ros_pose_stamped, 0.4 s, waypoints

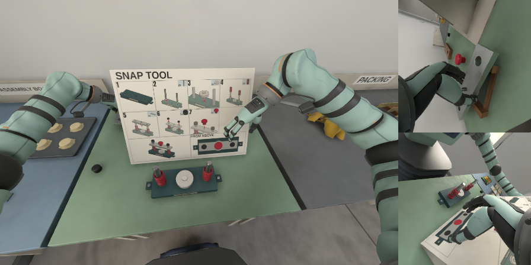R 463 -191 932, 0 0 -100, -24 97 0, 67, tips 12 -1 104, 18 79 106, 4 79 105. L 738 240 834, 46 1 -89, -3 100 -1, 38, tips 13 -13 104, 18 -63 105, 3 -64 105. Base. Camera 223 -14 1241, 64 -13 -76, -15 -99 4
right_pose: {position: {x: 0.4631, y: -0.1912, z: 0.9318}, orientation: {x: 0.120, y: -0.993, z: 0.001, w: 0.001}}
right_gripper: {position: 0.0666}
right_thumb: {thumb_x: 0.0122, thumb_y: -0.0006, thumb_z: 0.1045}
right_index: {index_x: 0.0181, index_y: 0.0786, index_z: 0.1055}
right_middle: {middle_x: 0.0036, middle_y: 0.0785, middle_z: 0.1051}
left_pose: {position: {x: 0.7382, y: 0.2398, z: 0.8338}, orientation: {x: -0.015, y: 0.972, z: 0.000, w: 0.234}}
left_gripper: {position: 0.0385}
left_thumb: {thumb_x: 0.0134, thumb_y: -0.0126, thumb_z: 0.1044}
left_index: {index_x: 0.0180, index_y: -0.0635, index_z: 0.1052}
left_middle: {middle_x: 0.0030, middle_y: -0.0638, middle_z: 0.1049}
base: {forward: 0.0000, left: 0.0000, turn_left: 0.000}

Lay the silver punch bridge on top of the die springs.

right_pose: {position: {x: 0.4628, y: -0.1914, z: 0.9322}, orientation: {x: 0.120, y: -0.993, z: 0.001, w: 0.000}}
right_gripper: {position: 0.0672}
right_thumb: {thumb_x: 0.0123, thumb_y: -0.0008, thumb_z: 0.1045}
right_index: {index_x: 0.0181, index_y: 0.0788, index_z: 0.1055}
right_middle: {middle_x: 0.0036, middle_y: 0.0789, middle_z: 0.1052}
left_pose: {position: {x: 0.7006, y: 0.2480, z: 0.8736}, orientation: {x: -0.071, y: 0.972, z: 0.016, w: 0.225}}
left_gripper: {position: 0.0236}
left_thumb: {thumb_x: 0.0147, thumb_y: -0.0350, thumb_z: 0.0994}
left_index: {index_x: 0.0175, index_y: -0.0497, index_z: 0.1020}
left_middle: {middle_x: 0.0032, middle_y: -0.0552, middle_z: 0.1028}
base: {forward: 0.0002, left: 0.0002, turn_left: -0.001}
